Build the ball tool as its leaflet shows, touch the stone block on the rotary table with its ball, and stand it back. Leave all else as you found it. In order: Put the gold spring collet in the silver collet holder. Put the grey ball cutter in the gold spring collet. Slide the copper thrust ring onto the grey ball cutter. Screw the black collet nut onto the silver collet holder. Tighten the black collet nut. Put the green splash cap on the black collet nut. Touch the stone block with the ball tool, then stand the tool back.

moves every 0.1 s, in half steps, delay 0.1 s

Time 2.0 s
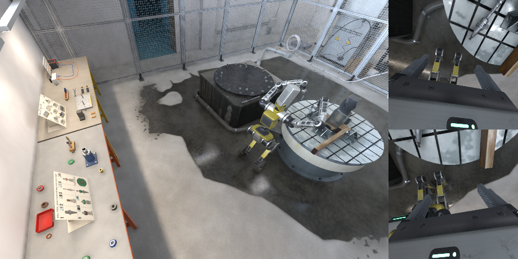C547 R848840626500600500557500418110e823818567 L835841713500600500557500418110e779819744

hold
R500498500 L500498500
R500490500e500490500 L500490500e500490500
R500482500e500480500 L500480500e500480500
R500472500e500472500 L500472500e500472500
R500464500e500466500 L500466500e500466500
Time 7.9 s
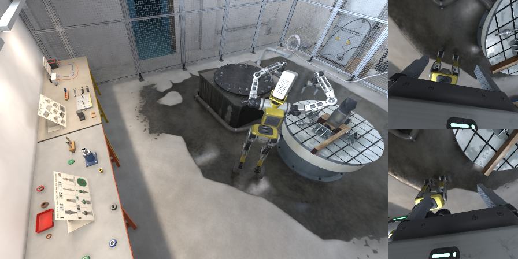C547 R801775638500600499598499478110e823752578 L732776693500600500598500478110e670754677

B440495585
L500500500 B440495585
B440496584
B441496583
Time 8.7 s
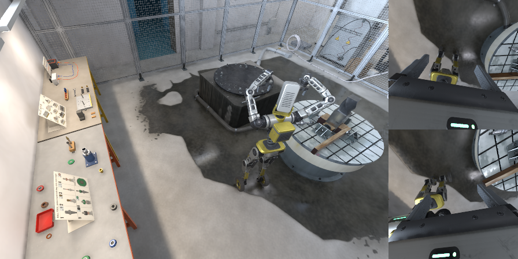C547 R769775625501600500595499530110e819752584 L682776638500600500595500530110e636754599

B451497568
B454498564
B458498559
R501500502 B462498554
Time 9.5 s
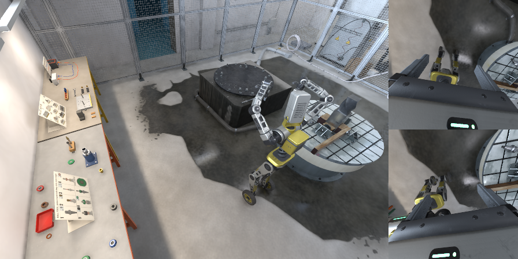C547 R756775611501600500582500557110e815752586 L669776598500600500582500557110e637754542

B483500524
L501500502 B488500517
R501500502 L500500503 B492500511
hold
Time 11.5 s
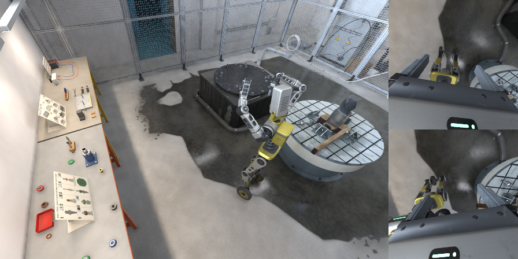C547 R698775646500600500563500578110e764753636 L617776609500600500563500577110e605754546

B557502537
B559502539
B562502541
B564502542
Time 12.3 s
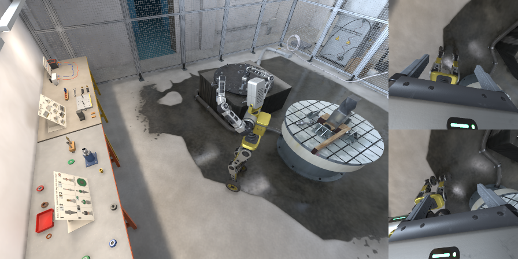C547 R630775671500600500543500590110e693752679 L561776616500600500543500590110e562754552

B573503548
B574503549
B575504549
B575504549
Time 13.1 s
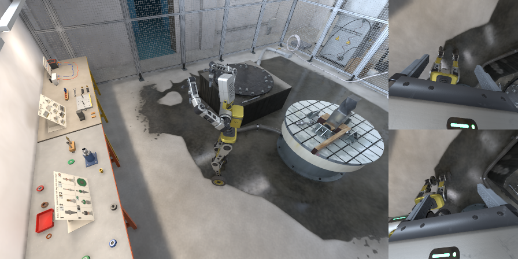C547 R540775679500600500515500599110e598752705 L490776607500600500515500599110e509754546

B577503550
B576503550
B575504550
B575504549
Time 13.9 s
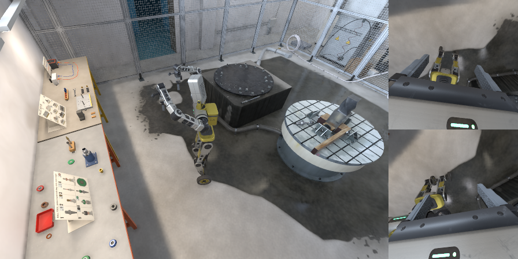C547 R447775659500600500483500599110e500752703 L421776575500600500483500599110e462754524

B569503545
B567503544
B565502543
B562502541
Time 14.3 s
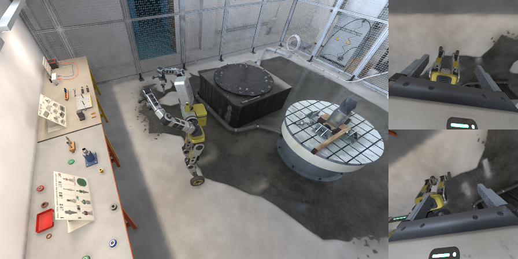C547 R410775642500600500471500596110e457752692 L396776555500600500471500596110e443754510

B560502540
B557502538
B555502536
B552502534
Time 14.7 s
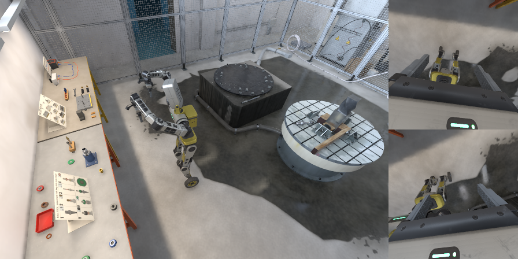C547 R385775626500600501461500592110e421752679 L379776538500600500461500592110e428754496

B550502533
B547501531
B543501528
R501500502 B539501526
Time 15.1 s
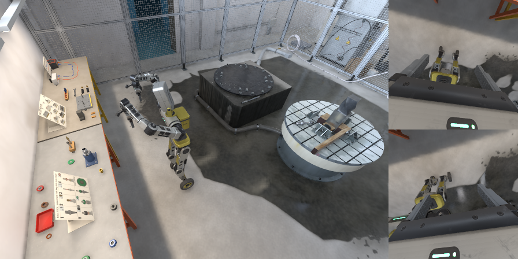C547 R362775609500600501453500588110e393752665 L365776520500600500453500588110e417754483

B536501524
B533500522
B530500519
B526500517
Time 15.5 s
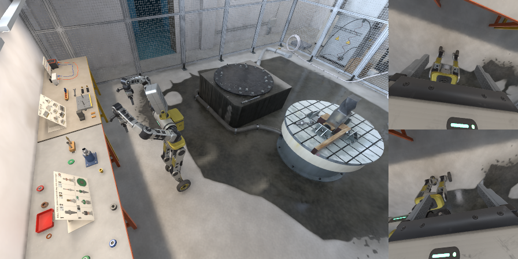C547 R347775595500600501447500585110e374753653 L356776507500600500447500585110e411754474

L500500503 B522501515
B519500512
B515500510
R500500503 B511500507
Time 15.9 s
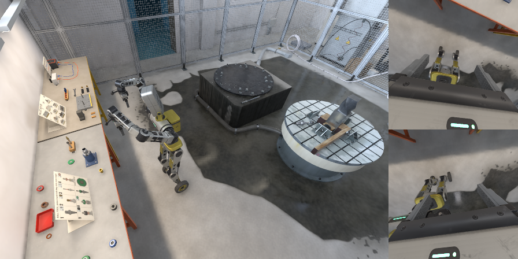C547 R339775587500600501444500583110e364753646 L351776500500600500444500583110e407754468

B507500505
hold
hold
hold
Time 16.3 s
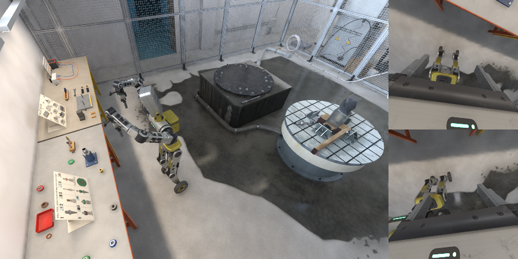C547 R337775585500600501443500582110e362753644 L350776498500600500443500582110e406754467

hold
hold
hold
B506500504
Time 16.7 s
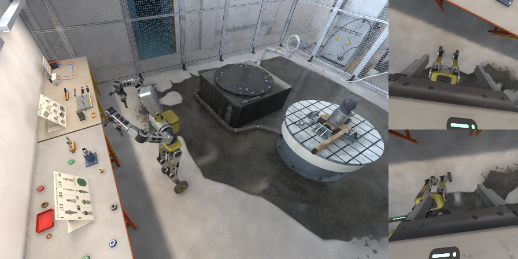C547 R337775585500600500443500582110e362753644 L350776498500600500443500582110e406754467

B518500512
B534501522
R493502493 B547501531
B555502536
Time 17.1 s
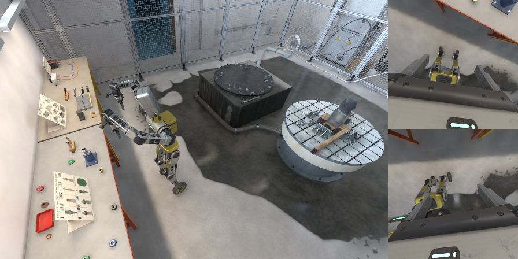C547 R322775569500600500437500578110e346753633 L342776483500600500437500578110e401754458

B558502539
L502500499 B557502538
B552502535
B543501528
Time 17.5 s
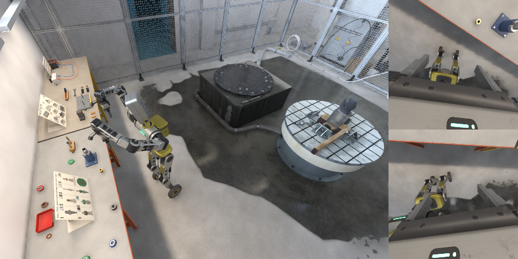C547 R302775542500600501429500570110e319753607 L331776458500600500429500570110e393754440

B530501520
B514500510
L505496507 B507500499
B513500486
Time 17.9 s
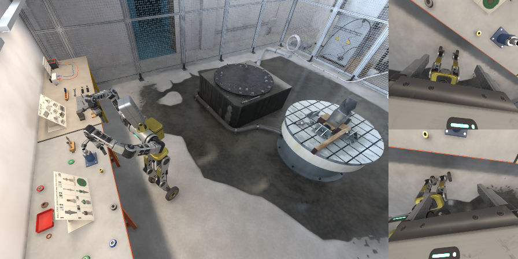C547 R298775535500600501427500569110e310753598 L329776452500600500427500569110e390754433

B528499474
R492504496 L491504494 B542499464
B553498456
B560497450
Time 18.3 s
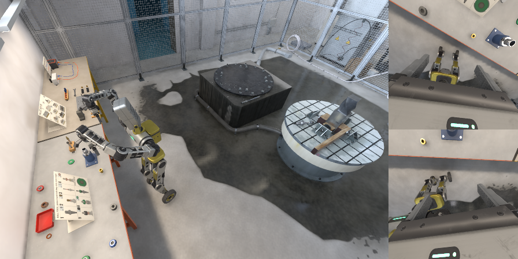C547 R288775534500600500435500576110e306753595 L310776448500600500435500576110e369754424

L500500503 B563497447
B562497447
R500500500 B559497450
B552498455
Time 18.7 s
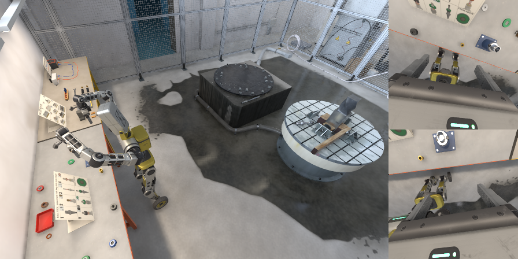C547 R269775534500600500449500586110e298753591 L275776446500600500449500586110e334754412

B542499463
B530499474
B517499485
R503498500 L504498499
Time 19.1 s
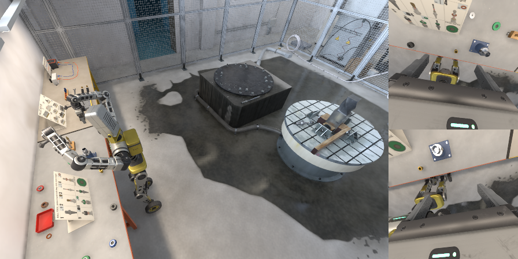C547 R261775535500600500455500589110e294753590 L262776446500600500455500589110e314754408

hold
L504500499
hold
hold
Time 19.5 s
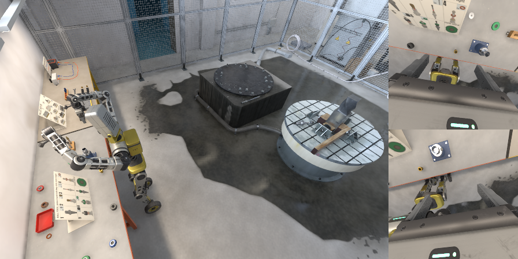C547 R262775535500600500455500589110e294753590 L263776446500600500455500589110e314754408

hold
hold
R496514505500500500495 L511504485e515494483
R492534513500500500481 L520508466500502500500e531490464
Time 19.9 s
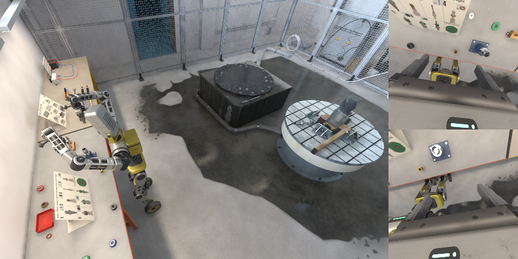C547 R262776535500600500455500589105e294754590 L264776445500600500455500589110e315754407

R484560523e499538527 L536514443e553484443
R478582532500500500486e507546534 L548518425500504500500e572480433
R477594538e509554538 L557520414e586482431
R476598539500500500485e508560536 L561522409500504500500e582500428
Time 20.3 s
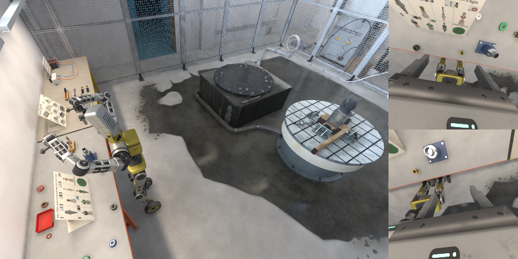C547 R257795542500600500455500589064e294764597 L275781428500600500457500590110e330750393

R474598540e512554531 L560524407e575520429
R474598540501500502494e514554527 L559524406499504498500e571530434
R474598540e518544522 L560522407e576526445
R475598537e523524516 L561522409500504500500e582524453
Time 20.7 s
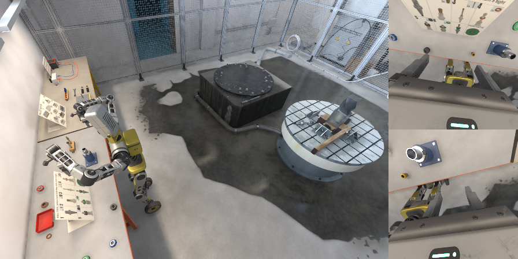C547 R252814550500600500454500589056e297775603 L286785410500600500459500591110e347755379

R481596528 L561522409e578532458
R487586509 L560524407499504498500e573540461
R505540465 L559524406e573534471
R521492429 L556522412499504498500e570532478
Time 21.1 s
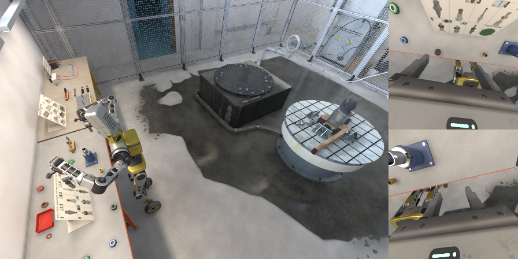C547 R250830550500600500454500589056e297778604 L299790391500600500462500592110e364762371

R519478440500500500500 L539514441
R508490470 L518508470
R500496486 L506502488
R499496488 L506502491
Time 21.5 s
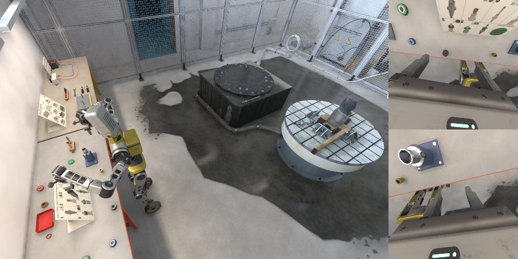C547 R252827541500600500454500589056e287785602 L305793382500600500463500593110e370767369

R500496486e467542491 L508504487
R500496486e459556487 L508504487
R500496486 L506504488
R499498488499502498500 L508502490
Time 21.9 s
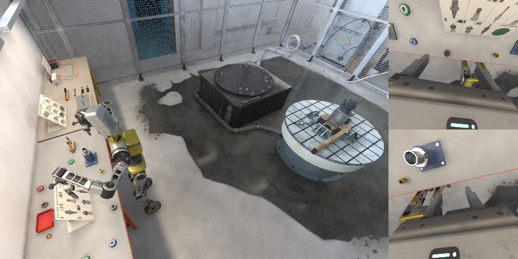C547 R252826538500600500455500589056e280795600 L307793379500600500463500593110e372768368

R501498487e476526487 L511504488
R500498486e479510488 L510502486500502500500e509502499
R500496486501498502500e482500488 L508504487e509508499
R499494484e479502488 L506504488
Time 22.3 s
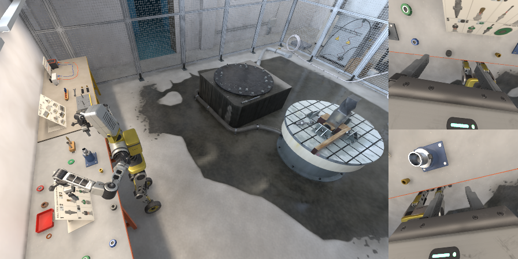C547 R252825535500600500455500589056e276799597 L309794376500600500464500593110e374769368

R500494483e478504486 L508502487
R501496484e479506488 L508502487
R496496476e470508477 L514506478
R482494442e437506449 L534512447500502500500
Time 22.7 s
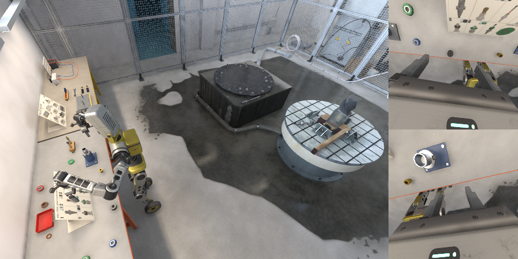C547 R252824531500600500455500589056e270800593 L311795373500600500464500593110e376771367

R473494409e417500419 L552520417500504500500e552530498
R475496393e416492407 L560526404500504500500e557520504
R489498396500500500500e434480412 L560524407500504500500e551518506
R521500405e453464425 L559522410500504500500e539520504
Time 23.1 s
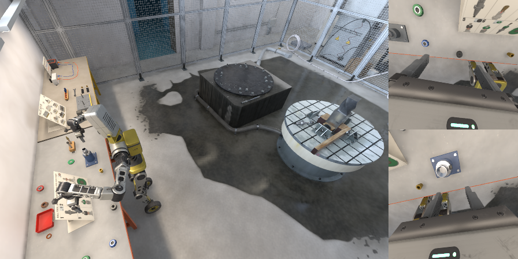C547 R247823510500600501454499589056e254798575 L323800355500600500467500594110e386777367

R554500413e468454440 L560522407e532520504
R581504431e479452449 L561524406499504498500e524518503
R593512448e480468450 L560524407e516518501
R590532454e480488443 L558522411497504500500
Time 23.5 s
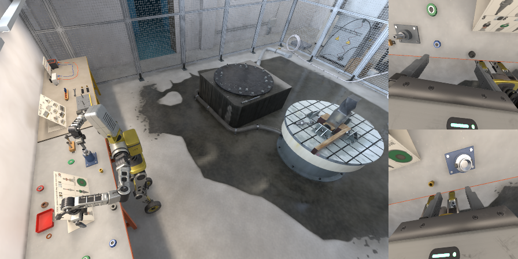C547 R262824495499600501455499589056e248789562 L336805335500600501469499595110e392781368

R578554451 L552518420
R558574450 L540514438
R540588453 L525510458499502498500e492510496
R526596457 L511504480
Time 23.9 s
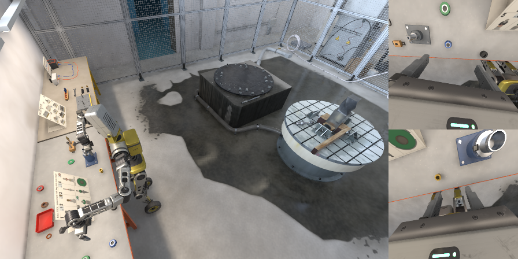C547 R275839485499600501455499589056e244794548 L345808322500600501471499596110e392783367

R520600459499500498500
R517600459
R516600457
R515598458
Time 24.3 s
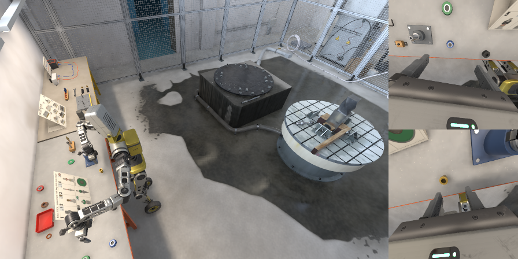C547 R279861476500600501455499589056e243806537 L345808321500600500471500596110e391784367

R514588464
R511564473e505530472
R506540484
R501516492
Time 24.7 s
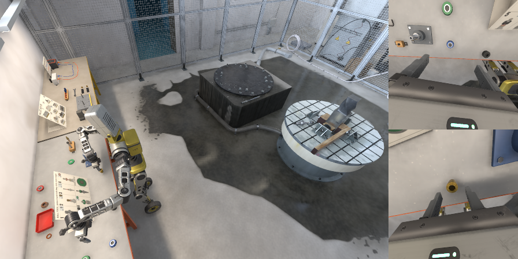C547 R282875470500600500455500589056e244813530 L345808321500600500471500596110e391784367

R500504497
R500500500
hold
R501504502
R501516502
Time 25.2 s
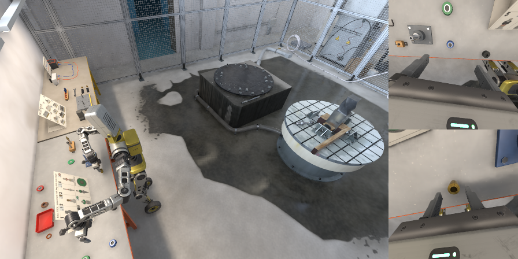C547 R282876469500600500455500589056e244814530 L345808321500600500471500596110e391784367

R500526503
R498532501
R498528501
R500516500
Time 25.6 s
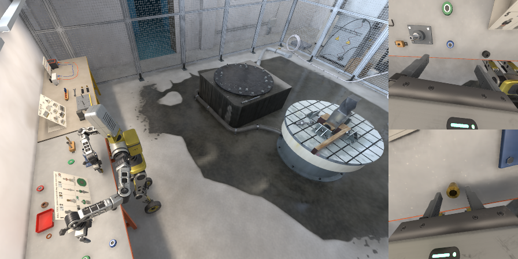C547 R282882470500600500455500589056e245817531 L345808321500600500471500596110e391784367

R500504500
hold
R500500500500500500460
R500500500500500500460
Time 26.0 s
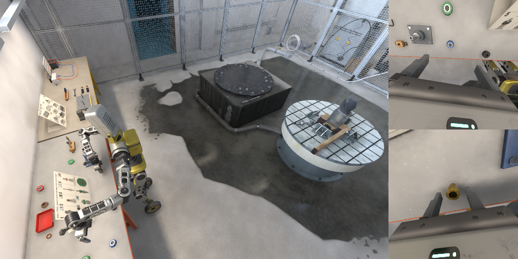C547 R282883470500600500455500589039e245817531 L345808321500600500471500596110e391784367

R500500500500500500461
hold
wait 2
R500482500
R497460502
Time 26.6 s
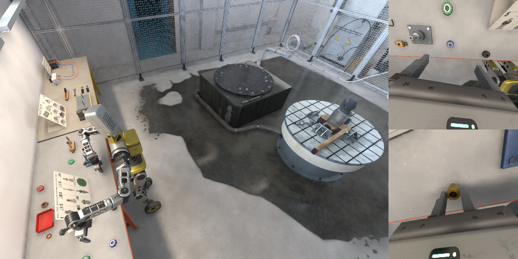C547 R282880470500600500455500589032e245817531 L345808321500600500471500596110e391784367

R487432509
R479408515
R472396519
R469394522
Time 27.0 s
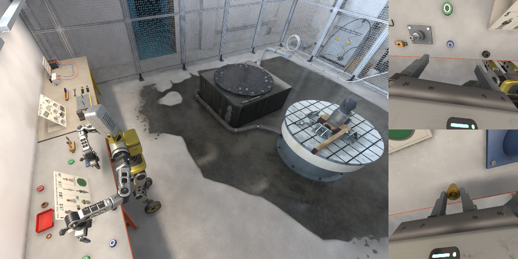C547 R278863472500600500455500589032e243807536 L345808321500600500471500596110e391784367

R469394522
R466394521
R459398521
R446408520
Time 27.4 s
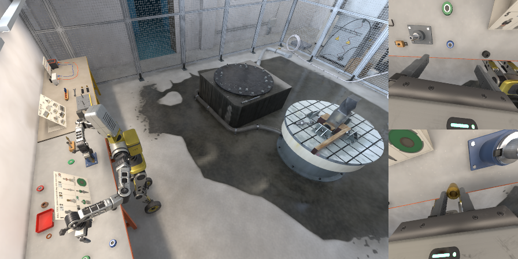C547 R269838478500600500455500589000e243795543 L345808321500600500471500596110e391784367

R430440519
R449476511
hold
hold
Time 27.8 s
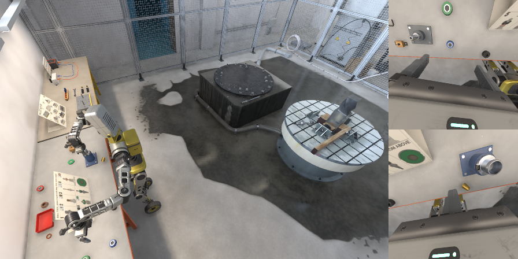C547 R260833480500600500455500589000e244792548 L345808321500600500471500596110e391784367

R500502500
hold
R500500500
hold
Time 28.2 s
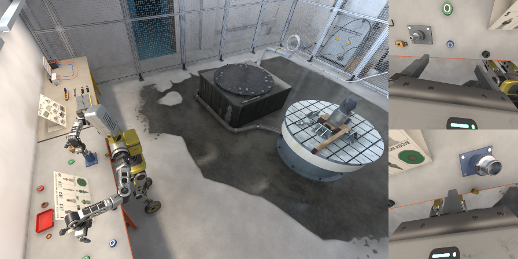C547 R260833480500600500455500589000e244792548 L345808321500600500471500596110e391784367

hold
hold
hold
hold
